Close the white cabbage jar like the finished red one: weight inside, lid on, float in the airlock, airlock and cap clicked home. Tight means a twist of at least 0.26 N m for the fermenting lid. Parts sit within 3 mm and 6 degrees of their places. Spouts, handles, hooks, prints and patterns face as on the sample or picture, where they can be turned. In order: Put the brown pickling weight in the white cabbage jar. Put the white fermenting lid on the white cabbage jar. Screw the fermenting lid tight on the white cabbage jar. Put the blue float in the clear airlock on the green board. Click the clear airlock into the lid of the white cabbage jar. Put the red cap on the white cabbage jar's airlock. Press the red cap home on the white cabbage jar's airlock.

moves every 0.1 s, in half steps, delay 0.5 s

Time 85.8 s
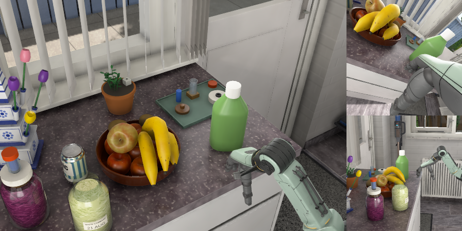C539 R561730451500600500472500596115t519487648i527625649m505626650r484626645e630734401

hold
Rm500498500
Ri497500500m500477498r500488501
Ri495500500m501448482r500451492
Ri493500499m502435455r502430465
Rm502452449r503439437
Rm502479463r504471444
Rm501495485
Rm501498492r500500491
Rm500500494
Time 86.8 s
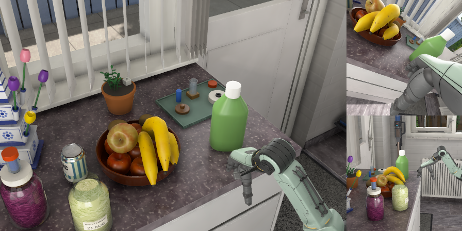C539 R561730451500600500472500596099t519487648i524624649m506587641r483593643e630734401

R500494500
R500482500e500482500
R500466500e502466499
R500454500e500456500
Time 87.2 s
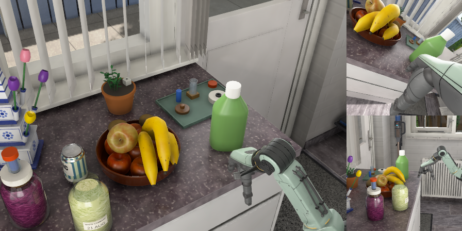C539 R561730451500600500472500596081t520487647i520621650m508553595r487549581e630734401

R502448501e493454502
R502452501e496458501
R500460500e500460500
R500462500e501460498
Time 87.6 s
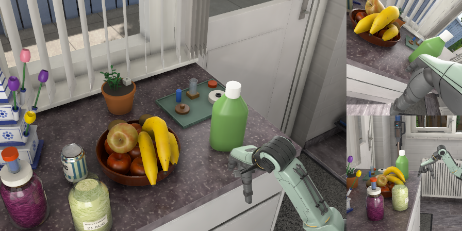C539 R561727451500600500472500596081t520487647i520621650m508553589r487548580e630732401

R500462500e500460500
R500466500e504462499
R500478500e507470496
hold
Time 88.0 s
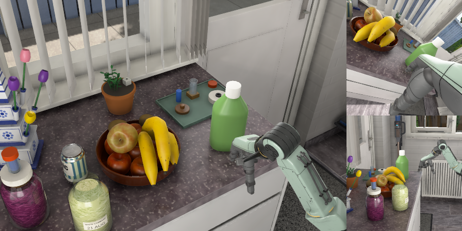C539 R561716451500600500472500596081t520487647i520621650m508553589r487548580e629722402

hold
hold
hold
hold
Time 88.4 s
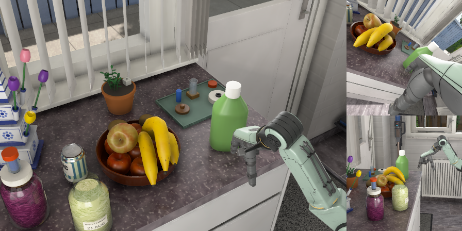C539 R561708451500600500472500596081t520487647i520621650m508553589r487548580e629713402

R503490503500498500500t500503501i500498500
R507484512500496500500t500506501i500494500
R519496530500488500500t500509501i500492500
R533512550500480500500t500511500i500493499
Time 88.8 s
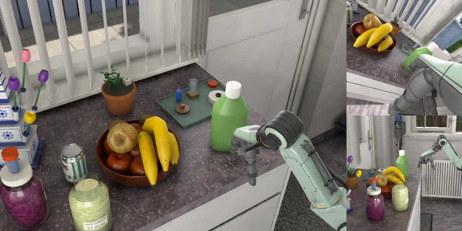C539 R561708451500600500472500596081t520487647i520621650m508553589r487548580e630712401

R551516567500474500500t500511500i500493499
R566510573500472500500t500511500i500492500
R576502575499472502500t500511500i500490500
R580496574499470502500t500511500i500489500
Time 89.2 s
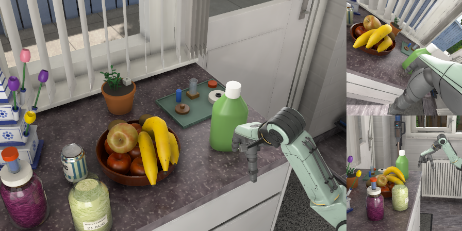C539 R562706453500600500469500595074t520491649i520615651m508553589r487548580e630711402

R580498574500470500500t500511500i500489500
R577502578500470500500t500510500i500489500
R575506579500470500500t500510500i500489500
R577506578502472501500t500509500i500489500
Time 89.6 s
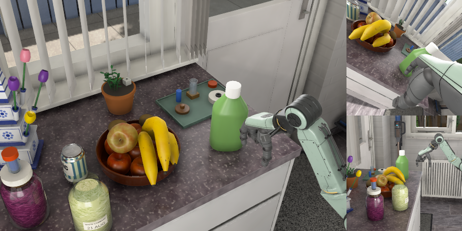C539 R574709468500600500451500587055t520505649i520605650m508553589r487548580e639714408

R577508578502472501500t500510500i500490500
R575508577500470500500t500510500i500495500
R573506577501470498500t500501499i500496499
R572502572501472498500t501512497i502484496m500500498r500500497
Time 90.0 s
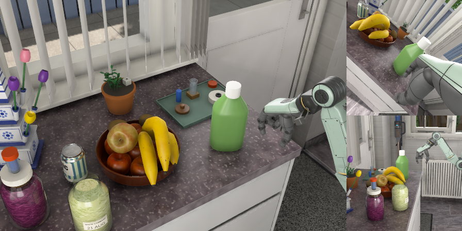C539 R592709485500600499432500573035t520518649i520591650m508553589r487548580e649715418

R563504560500478500500t500501500i500498500m500500501r500500499
R549506542500484500500t500502501m500500501
R529512522502490501500t499499501i499503501m500500501
R512514509t501512497i502489497m500500497r500500498
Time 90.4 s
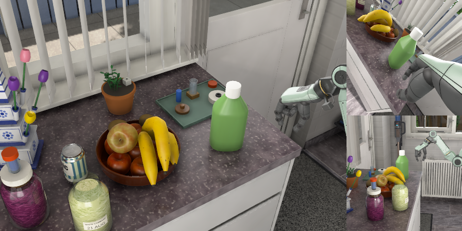C539 R609711502500600500417500555019t520529649i520581650m508553589r487548580e658712429

R504512501501498498500t500501500i500502500m500499500r500500501
R500506500m500500501
hold
hold
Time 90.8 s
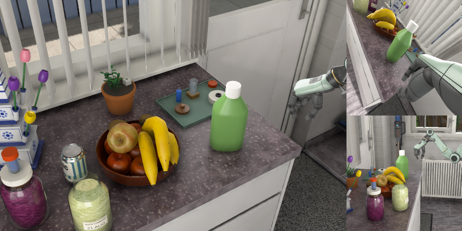C539 R621712514500600499409500541014t520532648i521577650m508553590r487548579e664707439

R500500500
hold
hold
B506500502
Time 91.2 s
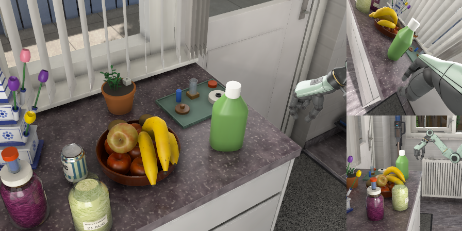C539 R622714514500600500408500540011t520535648i521577649m508552589r487548580e665707439

B515500507
B526500512
B536501516
B544501520
B550501521
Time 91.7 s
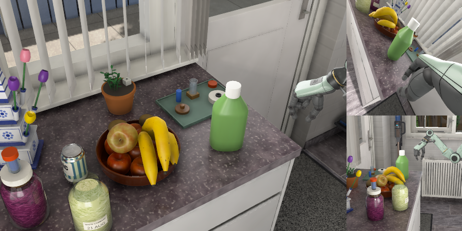C539 R622714514500600500408500540013t520534648i521579650m508553590r487548580e665707439

B555501523
B557501525
R498500499 B557501525
B555501524
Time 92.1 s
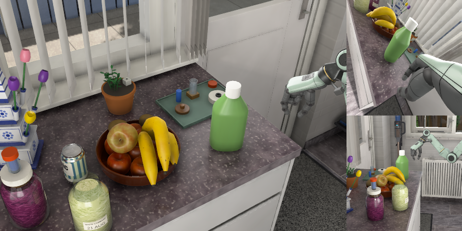C539 R614714522500600500407500537013t520533648i521579650m508553590r487548580e660707448

B552501523
B546501520
B538501517
R505498497 B528501512
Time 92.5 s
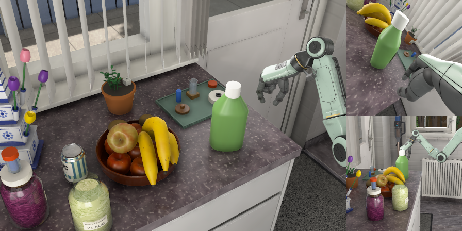C539 R596714540500600500405500530013t520533648i521579650m508553590r487548580e646707469

B518500507
R503496495 B508500502
hold
hold
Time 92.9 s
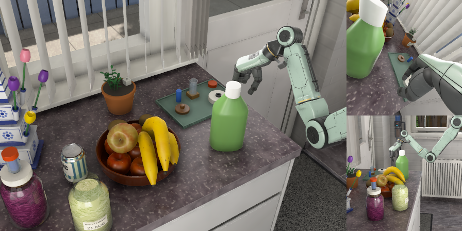C539 R576714555501600500403501523013t520533648i521579650m508553590r487548580e632707488

hold
hold
hold
hold
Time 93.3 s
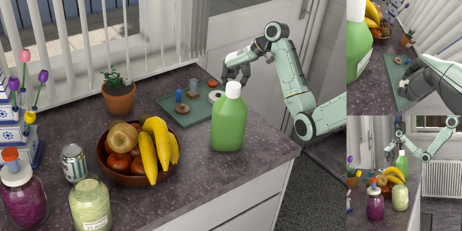C539 R568715561501600500402501521013t520533648i521579650m508553590r487548580e626707496

hold
hold
R498488499
R492482500500496500500
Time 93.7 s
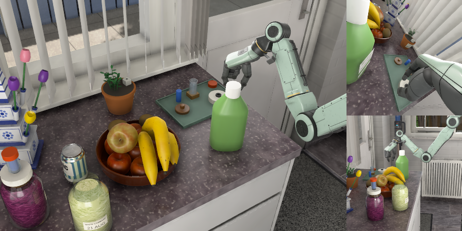C539 R569714560500600500402500521013t520533648i521579650m508553590r487548580e626707495

R471490501500486500500
R450504502500476500500
R432514501500470500500
R424520499500466500500
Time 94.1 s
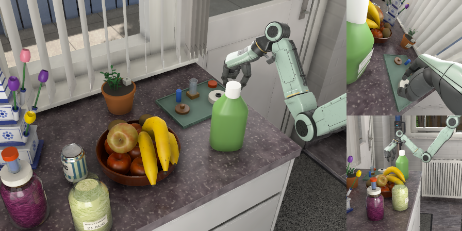C539 R569714560500600500402500521013t520533648i521579650m508553590r487548580e626707495

R422522498500464500500
R419522500499462502500
R419522500501462502500
R421522500501464502500
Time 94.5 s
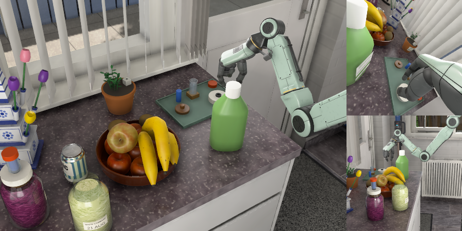C539 R563712561500600500401500511013t520533648i521579650m508553590r487548580e622704499

R428520500502466501500
R434518501502470501500
R442518500499472502500
R452522500499474502500
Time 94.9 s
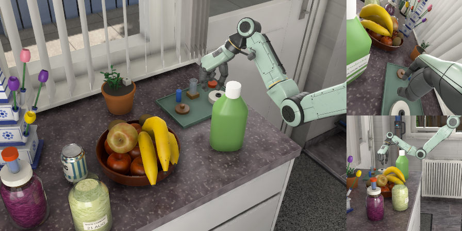C539 R545717560501600499402501483013t520533648i521579650m508553590r487548580e613696504

R463524501501478502500
R479522501501486502500
R494518500502494501500
R500510500502496501500
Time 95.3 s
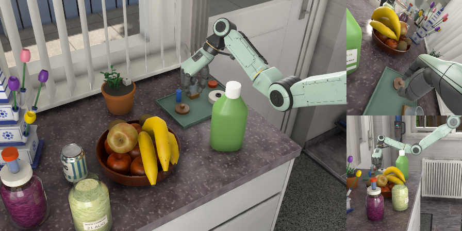C539 R529722560501600500409501458013t520533648i521579650m508553590r487548580e601684510

R500504500
hold
hold
hold
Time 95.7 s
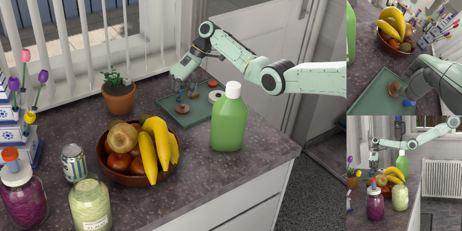C539 R521727560500600500418500443013t520533648i521579650m508553590r487548580e594673514

hold
hold
R498512499497500503500
R498524501497500505500
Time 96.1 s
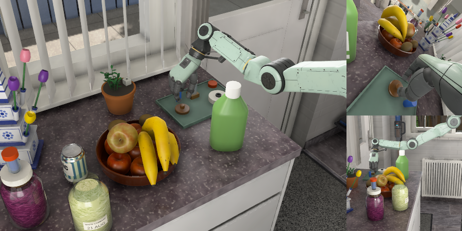C539 R520729560500600500419500442013t520533648i521579650m508553590r487548580e594672514

R498532501496500507500
R498536501494500507500
R500532500
R500520500
R500512500
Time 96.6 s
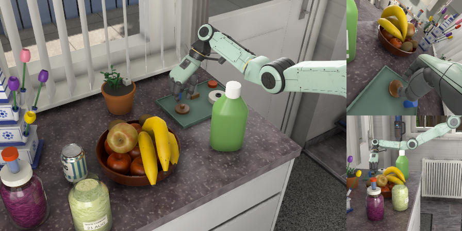C539 R520731560499600499419498442013t520533648i521579650m508553590r487548580e594672514

R500508500
hold
R500510500
hold
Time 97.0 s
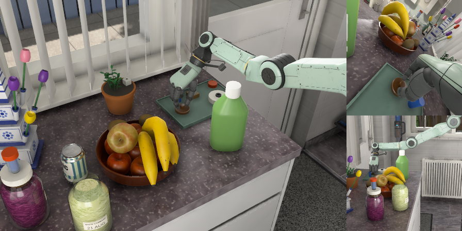C539 R520737560495600496419494442013t520533648i521579650m508553590r487548580e594670516

Rt499498501
R501508498t498498501
R501502498
R501498498t498497500
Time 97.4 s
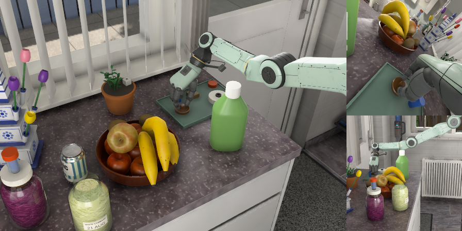C539 R520738561495600497419494442013t520534648i521579650m508553590r487548580e594669516

R500498500499500502500
hold
R502498501t501500500
Rt501501500
Rt501502500
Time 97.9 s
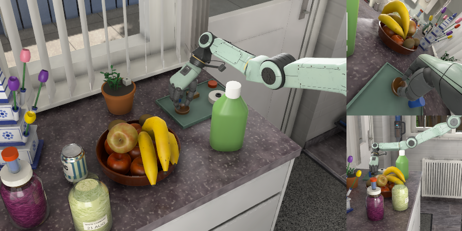C539 R520737560496600497419494442013t519534649i521579650m508553590r487548580e594669516

Rt500505500i500497500
Rt500505500
Rt500505500i500497500
Rt500504500i500497500
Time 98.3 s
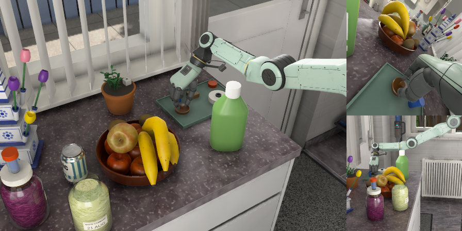C539 R520737560495600497419494442015t519532649i521579650m508553590r487548580e595670516

Rt500504500i500497500
Rt500504500i500496500
Rt500503499i500498499
Rt501508497i501493497m500500497r500500497
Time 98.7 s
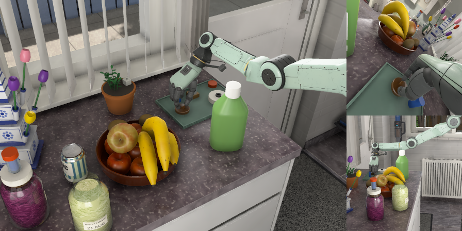C539 R520737561495600496419494442009t519536649i521576650m508553590r487548580e595670516

Rt501514496i502487496m500499496r500500496
Rt501514495i502487496
R500498500m500500496r500500496
Rt502514496i502487496m500500496
Rm500500496r500500497
R500498500t502513496m500500496r500500497
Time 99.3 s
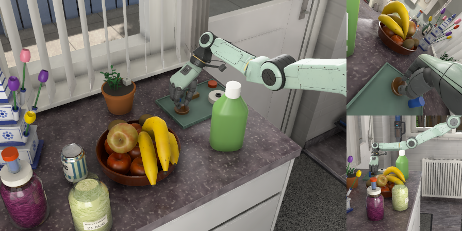C539 R520737561495600496419494442005t519539649i521574650m508553589r487548579e595670516

hold
R500496500m500500496r500501497
R500486500
R496474499m500500497r500501497
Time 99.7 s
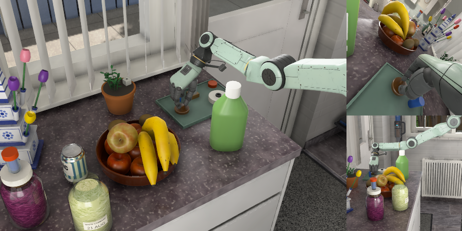C539 R520737561495600496419494442004t519541648i521574649m508553584r487548574e595670516

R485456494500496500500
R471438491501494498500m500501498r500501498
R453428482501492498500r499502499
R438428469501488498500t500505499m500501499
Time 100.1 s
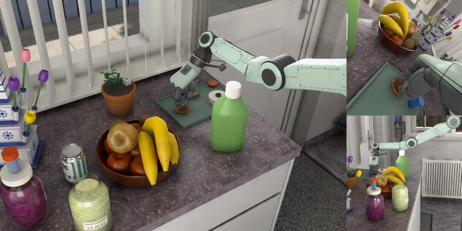C539 R520737561495600496419494442004t519541648i521574650m508553580r487549571e595670516

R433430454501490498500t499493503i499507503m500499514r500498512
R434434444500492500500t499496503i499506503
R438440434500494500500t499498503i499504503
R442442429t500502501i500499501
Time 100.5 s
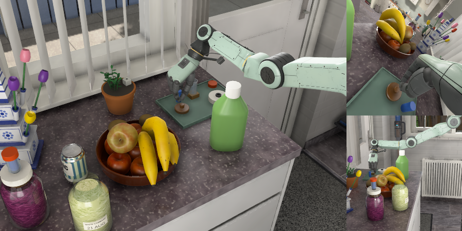C539 R516727560495600497420494440000t521549645i523564647m508553577r487550568e592668516

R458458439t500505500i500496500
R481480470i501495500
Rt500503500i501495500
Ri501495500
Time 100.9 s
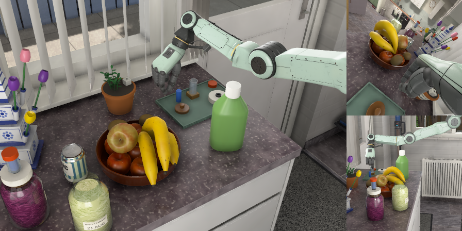C539 R502712550497600497425495434000t520545648i522569649m508552587r487548577e582657513

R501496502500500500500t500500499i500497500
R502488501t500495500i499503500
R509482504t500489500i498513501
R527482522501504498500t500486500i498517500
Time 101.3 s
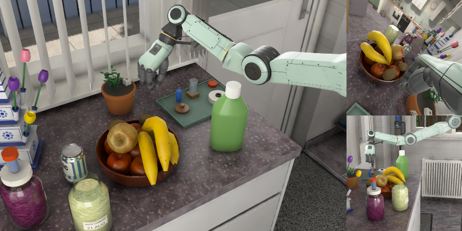C539 R493703538497600497425496433000t520549649i522567650m508552590r487549580e577659507

R547490541501506498500i499511499
R564504556500506500500
R571524560501508498500
R565550554501508498500
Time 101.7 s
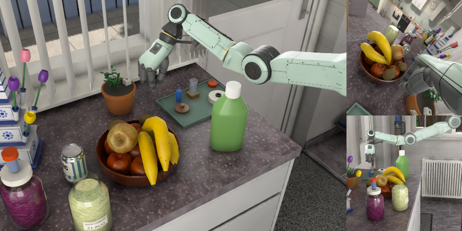C539 R493702539497600497425496433000t519547649i522565651m508552590r487549580e577658507

R552570545502508499500
R544582536503508497500
R537584532503508497500
R528574526502506499500
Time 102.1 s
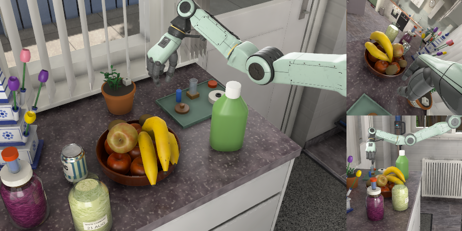C539 R503700547497600498423497436013t519534649i521579650m508552590r487549580e583662511

R520560518501506498500
R510538509
R502522501
R501510498502500501500
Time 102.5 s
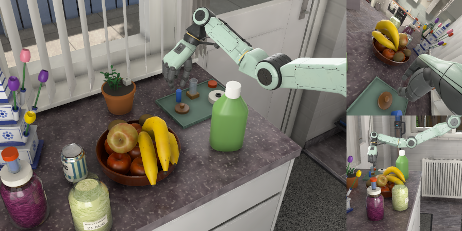C539 R515714557499600499419498441013t519533649i521579650m508552590r487549580e591669514

R501504498
R500502500
hold
hold
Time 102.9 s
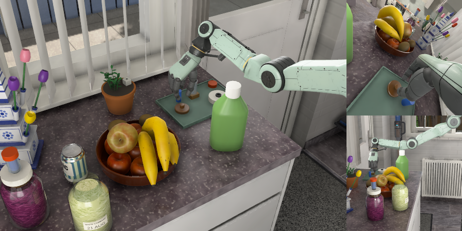C539 R520727562500600499417500445013t519533649i521579650m508552590r487549580e594671515

hold
hold
R500510500499500504500
R500520500497500505500
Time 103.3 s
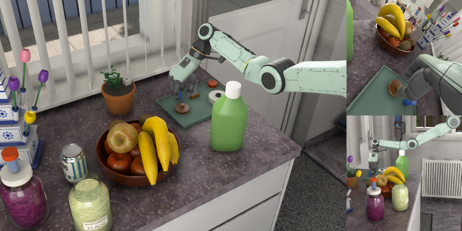C539 R520729561500600500417500445013t519533649i521579650m508552590r487549580e594672514

R500530500494500507500
R499534502496500507500
R500530500
R500520500
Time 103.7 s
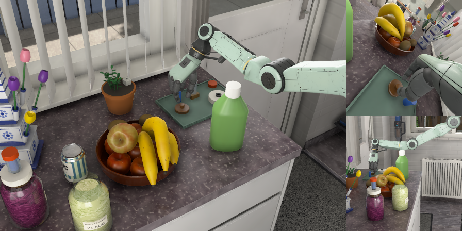C539 R520729562499600500417500445013t519533649i521579650m508552590r487549580e594672514

R500512500
hold
R500506500t500499500
hold
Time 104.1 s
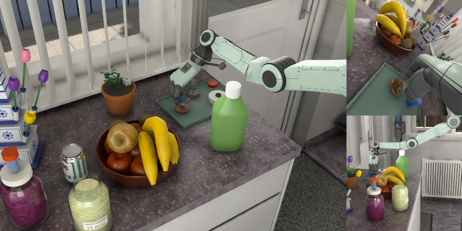C539 R520736561495600497417494445013t519533649i521579650m508552590r487549580e595672515

R500506500
hold
hold
R500502500t500498501
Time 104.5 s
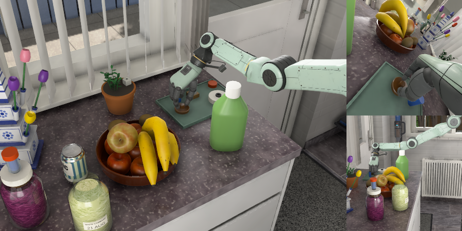C539 R520737561495600497417494445013t519534649i521579650m508552590r487549580e595671516

R500498500
hold
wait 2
R501500498501500496500t500505500i500497500
R501498498504500493500t500507499i500495500
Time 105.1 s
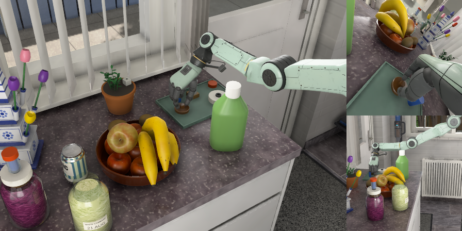C539 R519737562495600497417494445013t519534648i521579650m508552590r487549580e595671516

R499498498503500495500t500507499
R499500498503500497500t500506500i501495500
Rt500499500i500499500
R500500500501500498500t500504498i501494498m500500498r500500499
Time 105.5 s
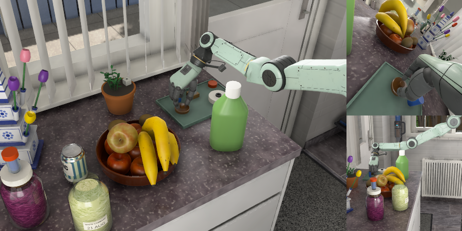C539 R520737562495600497417494445014t520532649i521579650m508552590r487549580e595671516

Rt501510496i502489496m500499496r500500496
R500500500t501515495i502486495
Rm500500496r500500496
Rm500500496r500500497
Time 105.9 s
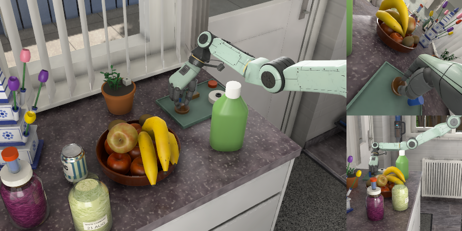C539 R520737561499600500417499445006t520539649i521575650m508552590r487549580e594672514

Rt502514496m500500496r500500497
Rm500500496r500501497
R500498500m500500496r500501497
R500494500
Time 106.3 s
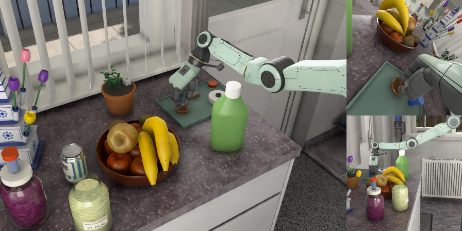C539 R520737561500600500417500445004t519539648i521572649m508552586r487549576e594671514

R500490500m500500496r500501497
R501486498
R501482498
R500480500m500502498r500501498
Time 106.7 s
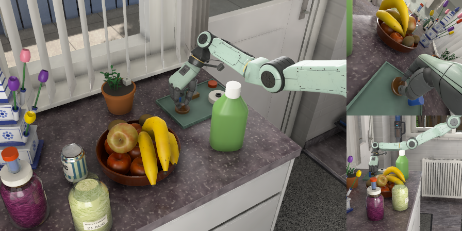C539 R520737561500600500417500445004t519539648i521572649m508552582r487549572e594671514

R500482500
R500488500
R500494500
hold
